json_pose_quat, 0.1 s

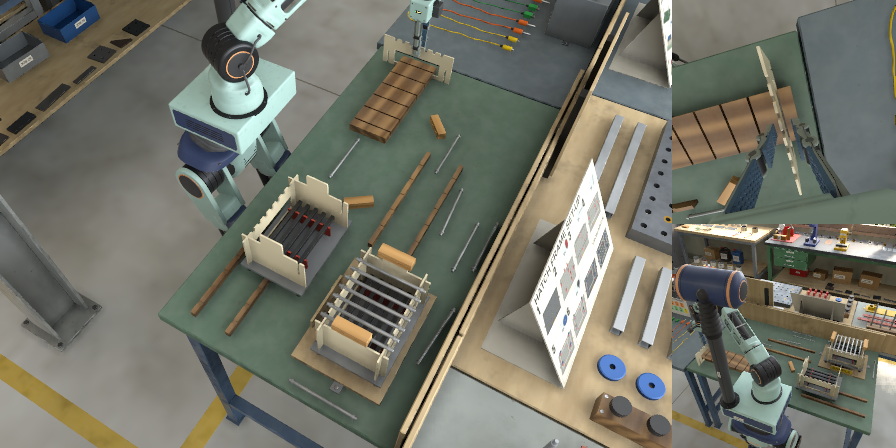R 299 560 100, 0 0 -100, 0 100 0, 28. Base. Camera 797 -844 1231, -28 50 -82, 87 49 0
{"arm": {"position": [0.299, 0.560, 0.100], "rotation": [0.000, 0.002, 1.000, 0.001], "gripper": 0.028}, "base": [0.000, 0.000, 0.000]}

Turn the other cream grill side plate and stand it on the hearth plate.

{"arm": {"position": [0.299, 0.560, 0.084], "rotation": [0.001, 0.002, 1.000, 0.003]}}
